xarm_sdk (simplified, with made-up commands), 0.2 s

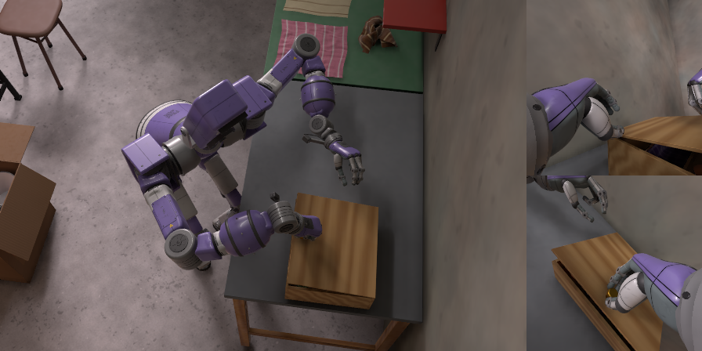R 521 70 962, -10 -11 -99, 42 89 -15, 16, tips 16 31 124, 25 62 126, 6 63 125, -10 43 55. L 471 308 967, 77 -41 -48, -62 -32 -72, 30, tips 15 -24 124, 23 -69 126, 6 -70 125, -10 -40 66. Base. Camera 1015 -444 2583, -39 29 -87, 61 79 -1
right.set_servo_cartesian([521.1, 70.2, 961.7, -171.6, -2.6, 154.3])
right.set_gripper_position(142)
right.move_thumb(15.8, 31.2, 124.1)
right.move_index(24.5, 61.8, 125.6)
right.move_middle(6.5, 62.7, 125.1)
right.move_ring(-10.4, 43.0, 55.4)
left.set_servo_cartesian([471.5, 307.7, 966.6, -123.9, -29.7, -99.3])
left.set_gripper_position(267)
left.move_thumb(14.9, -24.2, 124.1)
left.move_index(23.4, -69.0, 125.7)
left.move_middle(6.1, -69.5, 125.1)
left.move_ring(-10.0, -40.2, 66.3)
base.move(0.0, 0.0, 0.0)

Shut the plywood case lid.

right.set_servo_cartesian([520.0, 69.0, 956.2, -173.0, -2.2, 154.4])
right.set_gripper_position(10)
right.move_thumb(16.6, 44.1, 120.2)
right.move_index(23.0, 54.4, 123.4)
right.move_middle(6.2, 56.9, 122.8)
right.move_ring(-10.3, 42.2, 56.0)
left.set_servo_cartesian([471.4, 307.8, 966.6, -123.9, -29.7, -99.3])
left.set_gripper_position(270)
left.move_thumb(15.0, -23.8, 124.2)
left.move_index(23.4, -69.1, 125.7)
left.move_middle(6.1, -69.0, 125.9)
left.move_ring(-10.0, -40.2, 66.4)
base.move(0.0, 0.2, 0.0)
